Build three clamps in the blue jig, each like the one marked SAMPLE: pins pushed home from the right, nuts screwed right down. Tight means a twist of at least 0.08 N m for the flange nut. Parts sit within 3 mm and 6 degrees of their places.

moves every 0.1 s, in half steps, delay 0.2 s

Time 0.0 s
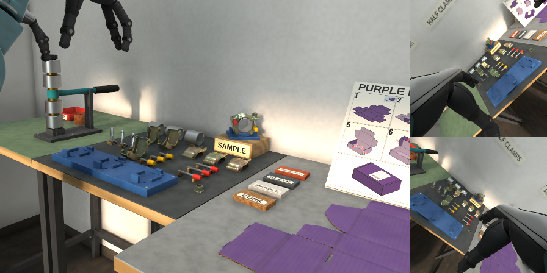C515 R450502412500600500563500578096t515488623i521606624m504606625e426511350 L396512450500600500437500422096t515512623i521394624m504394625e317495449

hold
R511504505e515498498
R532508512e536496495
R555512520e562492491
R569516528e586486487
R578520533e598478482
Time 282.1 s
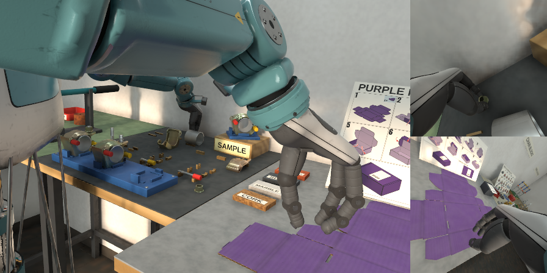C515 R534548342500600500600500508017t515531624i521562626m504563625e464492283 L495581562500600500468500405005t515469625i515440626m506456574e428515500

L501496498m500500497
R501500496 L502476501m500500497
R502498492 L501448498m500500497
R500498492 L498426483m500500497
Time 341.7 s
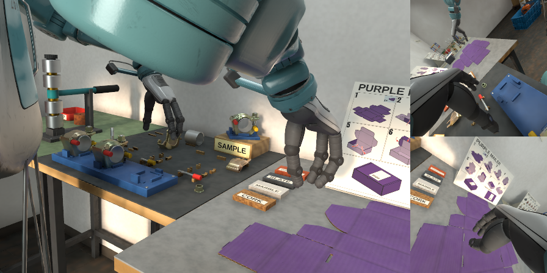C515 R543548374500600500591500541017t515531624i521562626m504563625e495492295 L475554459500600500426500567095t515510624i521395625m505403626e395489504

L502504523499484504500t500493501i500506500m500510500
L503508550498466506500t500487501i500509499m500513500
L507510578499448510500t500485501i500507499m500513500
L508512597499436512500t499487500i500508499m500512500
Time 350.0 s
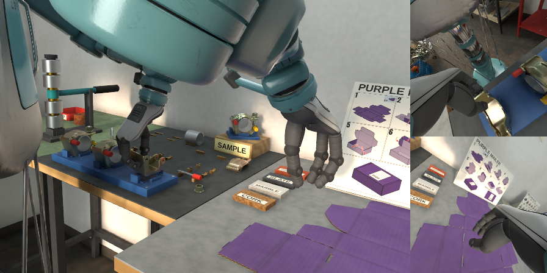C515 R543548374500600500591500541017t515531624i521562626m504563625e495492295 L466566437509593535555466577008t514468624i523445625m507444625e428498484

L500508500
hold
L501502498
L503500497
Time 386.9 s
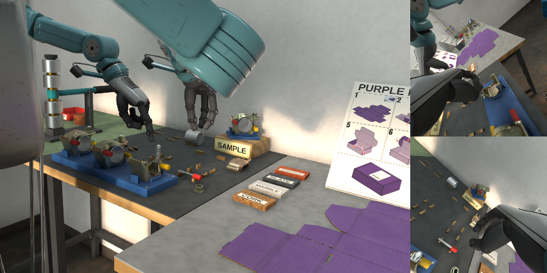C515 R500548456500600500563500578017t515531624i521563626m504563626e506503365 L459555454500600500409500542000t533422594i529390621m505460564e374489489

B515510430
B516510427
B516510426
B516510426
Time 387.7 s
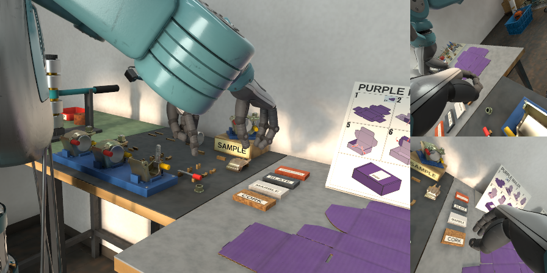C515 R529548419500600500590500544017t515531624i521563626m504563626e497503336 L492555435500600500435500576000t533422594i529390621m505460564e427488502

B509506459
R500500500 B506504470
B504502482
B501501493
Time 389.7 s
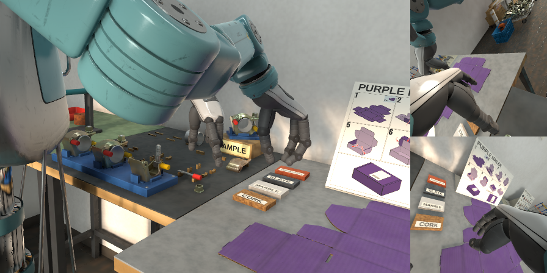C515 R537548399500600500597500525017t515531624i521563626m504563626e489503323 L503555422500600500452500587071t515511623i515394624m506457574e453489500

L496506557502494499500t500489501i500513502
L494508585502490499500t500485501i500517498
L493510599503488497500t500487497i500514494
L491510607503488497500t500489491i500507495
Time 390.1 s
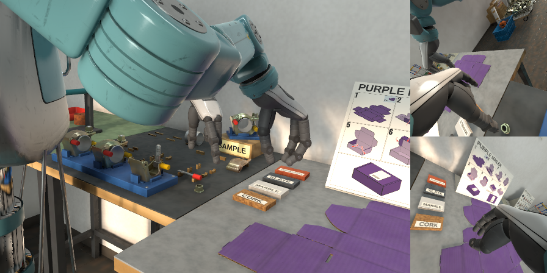C515 R537548399500600500597500525017t515531624i521563626m504563626e489503323 L503556430501600501449499586060t515505624i515403625m506456574e450488504

L492510610503488497500t500494493i500503494
L492510610503488497500t500497495e447478544
L492512610503488497500t500498499i500502499
L492510610503488497500t501500499i500500499
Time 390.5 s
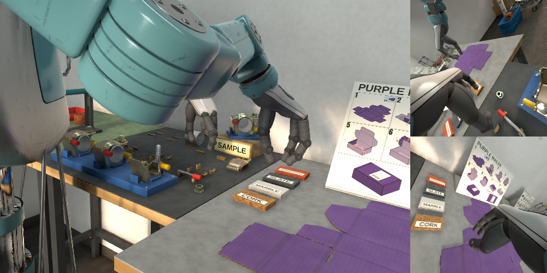C515 R537548399500600500597500525017t515531624i521563626m504563626e489503323 L501558453503600503441499581040t515491617i515415618m506456574e438486515

L490512609503488497500t499500499
L493512608505488497500
L495510608505488497500t499500499
L493510608503488497500
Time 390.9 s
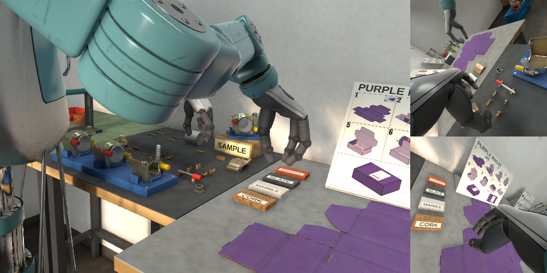C515 R537548399500600500597500525017t515531624i521563626m504563626e488503323 L499560476506600506435499576039t515490616i515416616m506456574e427482522

L492510610503488497500
L492512610503488497500
L492512610505488497500e478496507
L492510610505488497500
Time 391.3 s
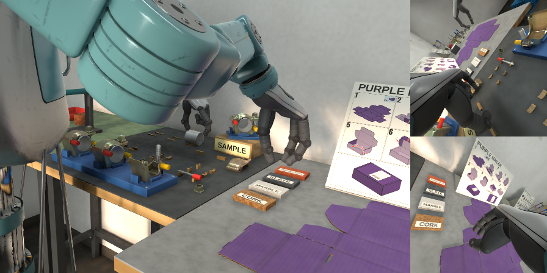C515 R537548399500600500597500525017t515531624i521563626m504563626e488503323 L498562499507599508428499569039t515490615i515416616m506456574e418481526

L493510608503488495500
L493512606503488495500
L493510599505488497500
L494508579504492499500
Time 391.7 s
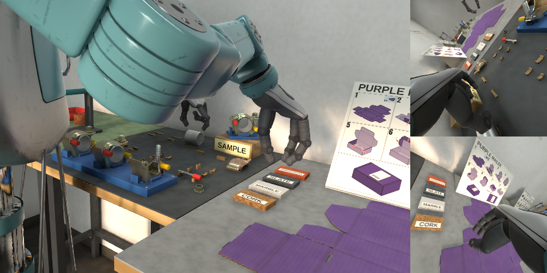C515 R537548399500600500597500525017t515531624i521563626m504563626e488503323 L496565522509599511422500563039t515490615i515416616m506456574e414482527

L496506555502494499500
L499502527
L500500508
hold
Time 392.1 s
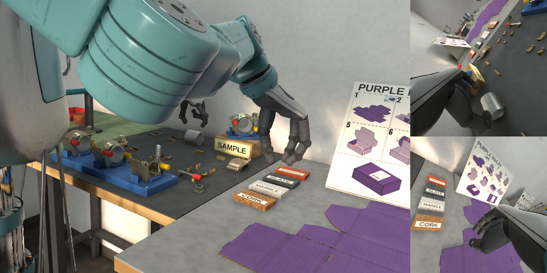C515 R537548399500600500597500525017t515531624i521563626m504563626e488503323 L495566537510599514419500558039t515490615i515416616m506456574e414485526

hold
L503520503
L505540505
L505546505
L505540505
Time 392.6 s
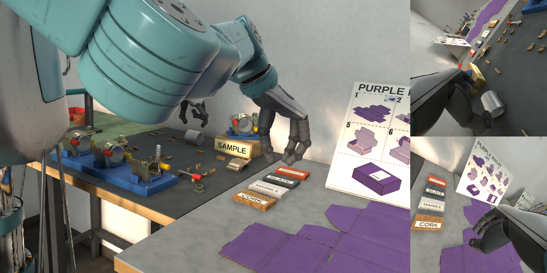C515 R537548399500600500597500525017t515531624i521563626m504563626e488503323 L495568538510599514418500558039t515490615i515416616m506456574e415486525

L505534505
L503530505
L501518502
hold
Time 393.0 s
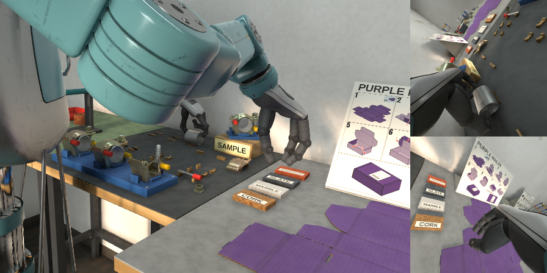C515 R537548399500600500597500525017t515531624i521563626m504563626e488503323 L496576539510599514419500558039t515490615i515416616m506456574e420492521

hold
Lt501498496i500503496
Lt502492491i501508491
Lt502489492i501512492
Lt501489495i501511496
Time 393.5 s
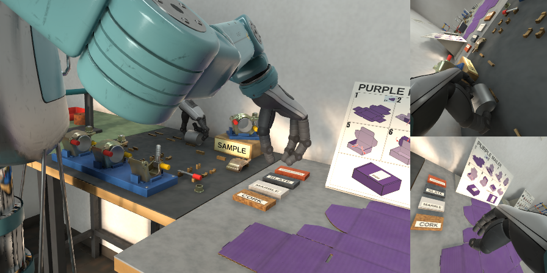C515 R537548399500600500597500525017t515531624i521563626m504563626e488503323 L497579540510599514418500558039t515490615i515416616m506456574e422494519

Lt501491498i501506499
Lt500498500i501505500
Li501504500
Lt500501500
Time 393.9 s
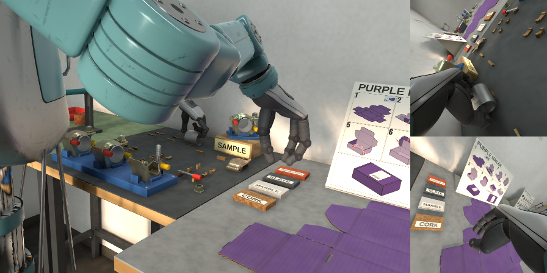C515 R537548399500600500597500525017t515531624i521563626m504563626e488503323 L497579540510599514418500558019t517477607i517429608m506456574e422494519

Lt500497500i500502500
Lt501496500
Lt500498499i500502499m500500499
Lt500497498i500504498m500500497
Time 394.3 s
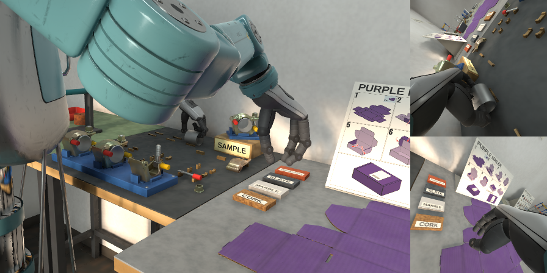C515 R537548399500600500597500525017t515531624i521563626m504563626e488503323 L497579540510599514418500558016t517477607i518433608m506456574e422494519

L500496500t500496498i501505498
L500472500t500499500i500498501m500500501e487474519
L499446496e474454530
L493434471t500501501
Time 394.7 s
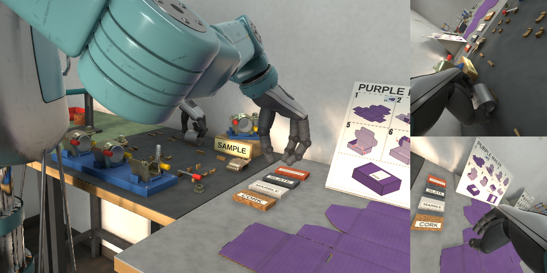C515 R537548399500600500597500525017t515531624i521563626m504563626e488503323 L496578539510599514418500558011t517472605i518437606m506456572e421494519

L484438440i499498501
L476456415i499499500
L472470400498498499500
L472476392
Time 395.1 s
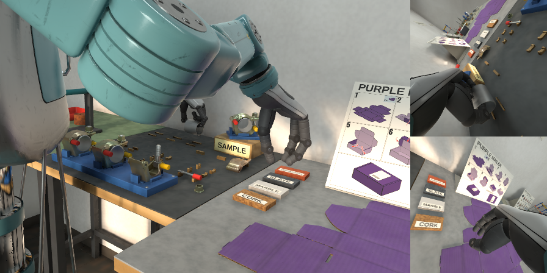C515 R537548399500600500597500525017t515531624i521563626m504563626e488503323 L495567534510598515418500558013t517473606i517433608m506456574e413483526

L473476390
L470478391498500501500
L470480391
L472480392498498501500i500501499
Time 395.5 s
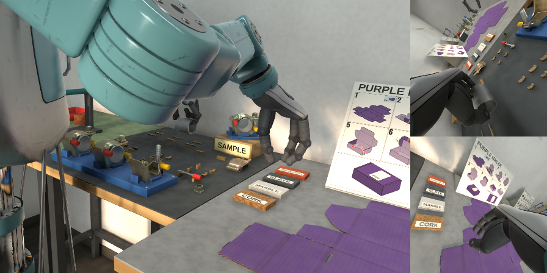C515 R537548399500600500597500525017t515531624i521563626m504563626e488503323 L490562515510598514418500557013t517473606i517432608m506456574e406476529

L472478394
L471478395
L471478395e516518494
L472478394498498501500
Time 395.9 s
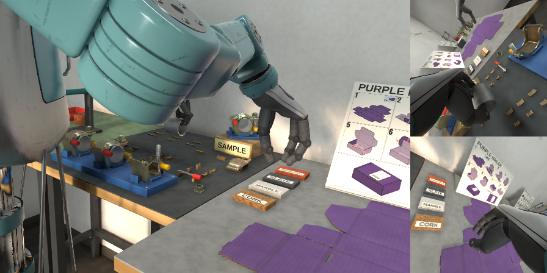C515 R537548399500600500597500525017t515531624i521563626m504563626e488503323 L483557489509599514418500557013t517473607i517433608m506456574e404476529

L474478394i500501500
L472478394
L473482398
L476504409
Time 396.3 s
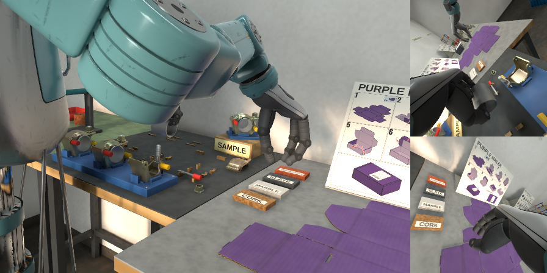C515 R537548399500600500597500525017t515531624i521563626m504563626e488503323 L477552467508599513417500556013t517473607i517433608m506456574e409482527

L480528427498500501500e538554466
L486542459e519538476
L495544486
L498530499
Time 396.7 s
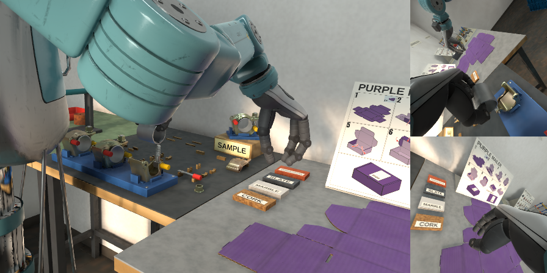C515 R537548399500600500597500525017t515531624i521563626m504563626e489503323 L472553447508599512417500556013t517473607i517433608m506456574e418493521

hold
hold
hold
hold
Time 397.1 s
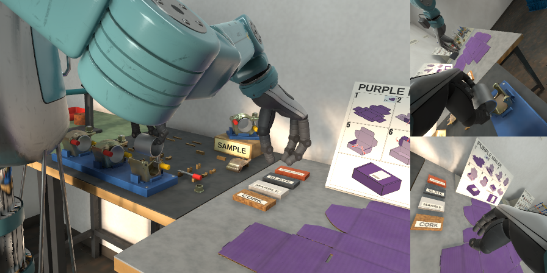C515 R537548399500600500597500525017t515531624i521563626m504563626e489503323 L471559446508599512417500556013t517473607i517433608m506456574e418497519

hold
L502498501t500499499
hold
hold
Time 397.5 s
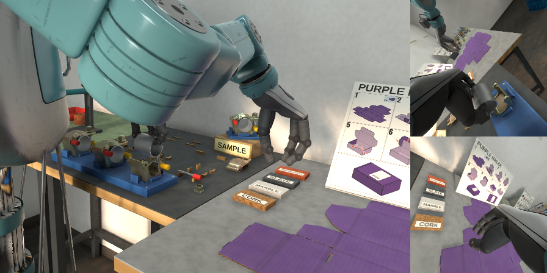C515 R537548399500600500597500525017t515531624i521563626m504563626e489503323 L471559446508599512417500556013t517473607i517433608m506456574e418497519

hold
L500518500499502498500
L500540500497504495500
L499548502497502495500
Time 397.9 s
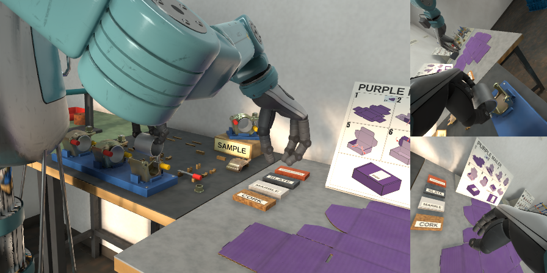C515 R537548399500600500597500525017t515531624i521563626m504563626e489503323 L471559446508599512417500556012t517472606i517433608m506456574e418497519

L498544499t500500501
L499534498
L497522497
L499510498
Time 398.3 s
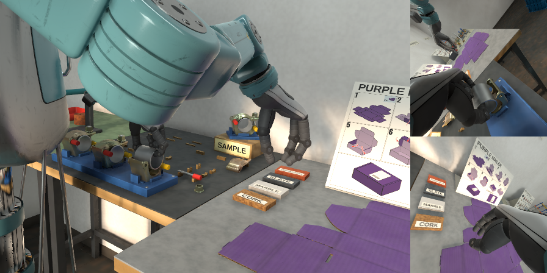C515 R537548399500600500597500525017t515531624i521563626m504563626e489503323 L471568446511599510418503557012t517472606i517433608m506456574e415500518

hold
L500500500
hold
Lt500500499
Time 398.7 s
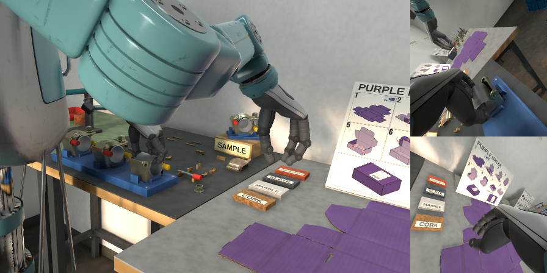C515 R537548399500600500597500525017t515531624i521563626m504563626e489503323 L471571445511599510418503557013t517473607i517433608m506456574e415502517

hold
L499500502
hold
hold
hold
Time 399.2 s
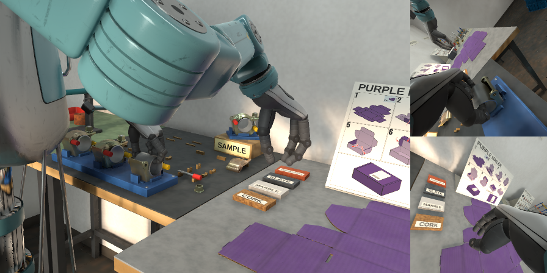C515 R537548399500600500597500525017t515531624i521563626m504563626e489503323 L471571446511599510418503557013t517473606i517433608m506456574e415502517

Lt500506500i499495499
Lt499513501i498487499
Lt498517506i497480507
Lt498516510i498485511
Lt499508509i500493509
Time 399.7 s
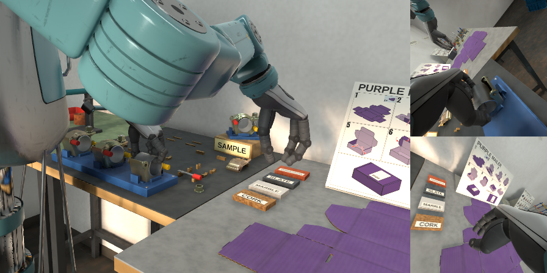C515 R537548399500600500597500525017t515531624i521563626m504563626e489503323 L471571446511599510418503557021t517478606i517428607m506456574e415502517

Lt499502505
Li500501502
Lt500500501i500500501
L498490499
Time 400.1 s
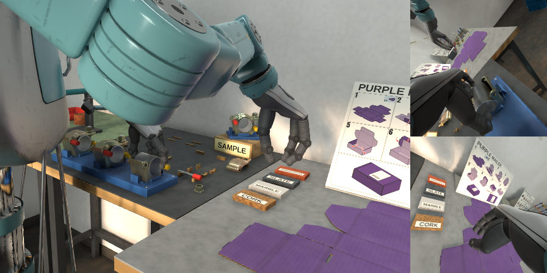C515 R537548399500600500597500525017t515531624i521563626m504563626e489503323 L471571446511599510418503557042t515492617i515414618m506456574e415502517

L498472499
L500456500
L500448500e509474513
L500450500
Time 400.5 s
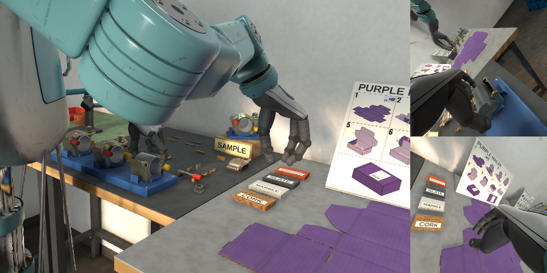C515 R537548399500600500597500525017t515531624i521563626m504563626e489503323 L471568446511599510418503557042t515492618i515414619m506456574e415501518

L500456500
L500472500
L500486500
hold
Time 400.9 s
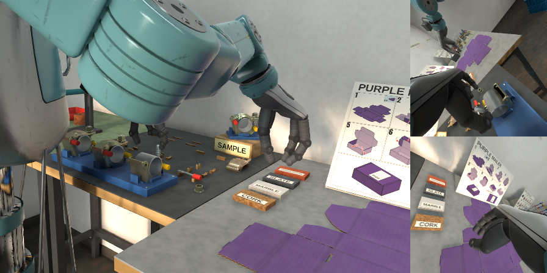C515 R537548399500600500597500525017t515531624i521563626m504563626e488503323 L471558446511599510418503557042t515492618i515414619m506456574e416496520

hold
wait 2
L500502500
hold
L500502500
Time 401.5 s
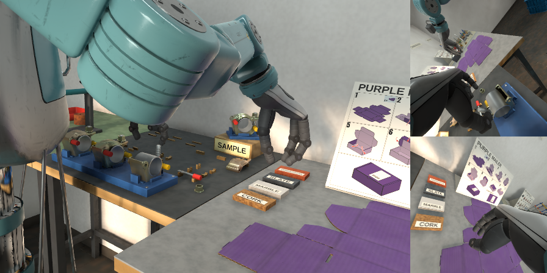C515 R537548399500600500597500525017t515531624i521563626m504563626e488503323 L471556446511599510418503557042t515492618i515414619m506456574e416495520

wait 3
Lt500500501i500499501m500500501
Lt500504504i502497504m499499512
Lt502511506i505487506m498491532
Lt499516505i505486505m499462547
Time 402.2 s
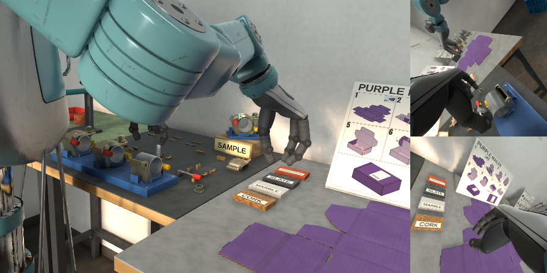C515 R537548399500600500597500525017t515531624i521563626m504563626e488503323 L471557446511599510418503557042t515492618i515413619m506457575e416495520

Lt500515502i506488502m501441538
Lt501508500m502447519
Lt500504499i503496499m502473502
Lm501489499
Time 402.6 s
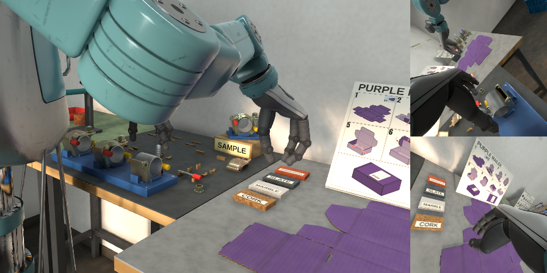C515 R537548399500600500597500525017t515531624i521563626m504563626e488503323 L471557446511599510418503557090t515510624i522397625m505413626e416495520

hold
L500486500t499494501i500508501m500505500
L502460501t500489501i500514501m500512500
L521458514499500502500t500488501i500514501m500512500
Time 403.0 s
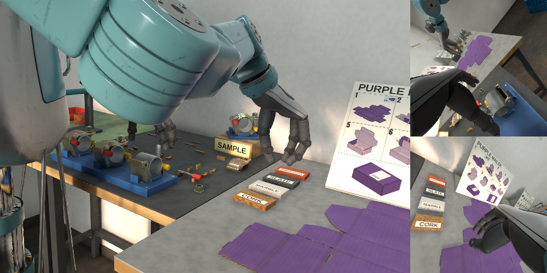C515 R537548399500600500597500525017t515531624i521563626m504563626e488503323 L471557446511599510418503557096t516512623i524394624m507395625e416495520

L555484535499502504500t500487500i500512500m500512500
L580510550497502505500t500488500i500505500m500512500
L589524556497500505500t500495500i500504500m500505500
L589530556497500505500t500495500i500504500m500505500e534482496
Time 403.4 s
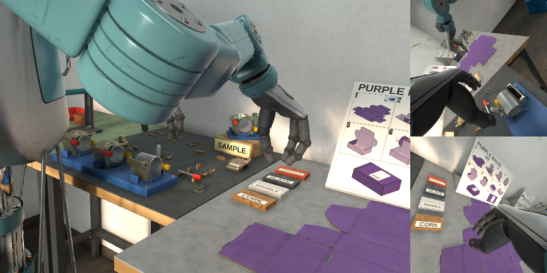C515 R537548399500600500597500525017t515531624i521563626m504563626e488503323 L478551450509599509418502558071t515497624i523412626m507410625e418491522

L589532556497500505500t500497500i500502500m500501500e539484492
L589532556495500505500t500499500m500502500e545488487
L589534556495500505500t500498500i500501500m500501500
L589532556497500503500t500494500i500504500m500504500
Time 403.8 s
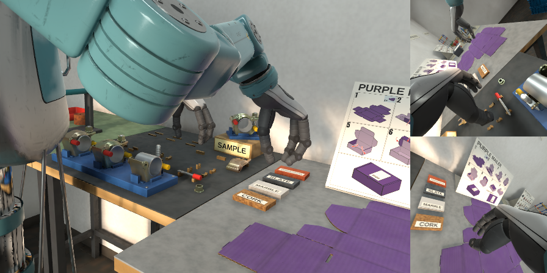C515 R537548399500600500597500525017t515531624i521563626m504563626e488503323 L497557462505600506418500558060t515491624i523415625m507415625e425487521

L591530557497500503500t500499500i500501500m500501500
L588532558497500505500
L584532557498500506500
L572526548499500504500
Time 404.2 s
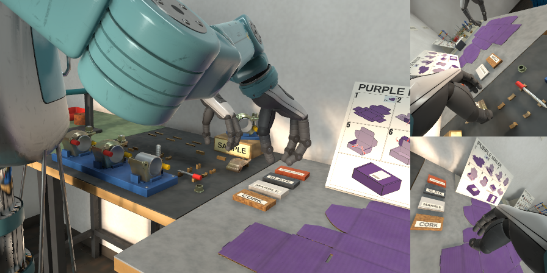C515 R537548399500600500597500525017t515531624i521563626m504563626e489503323 L516564474501600503418499558055t516488624i523417626m507418625e436486516

L555520535
L533514523500500500500
L513508512500500500500
L501502502
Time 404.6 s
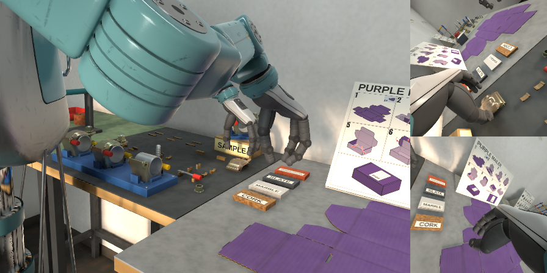C515 R537548399500600500597500525017t515531624i521563626m504563626e489503323 L530569482498600502419498558057t515489624i523417625m507417625e447491505

hold
hold
L499518502
L499534504
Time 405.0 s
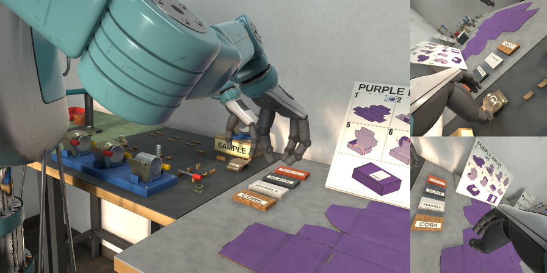C515 R537548399500600500597500525017t515531624i521563626m504563626e489503323 L530570483498600502419498558057t515489624i523417625m507417625e448492503

L498538501
L499530502
L500516500
hold
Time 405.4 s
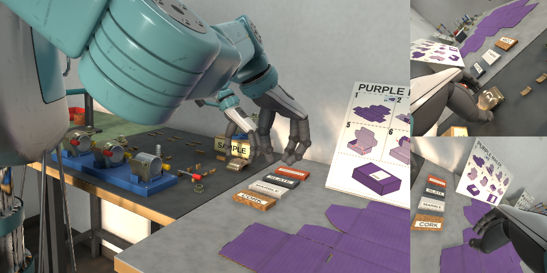C515 R537548399500600500597500525017t515531624i521563626m504563626e489503323 L530576484498600502419498558057t515489624i523416625m507417625e449495500

hold
hold
Lt500495500i500505500m500505500
hold
Lm500505500
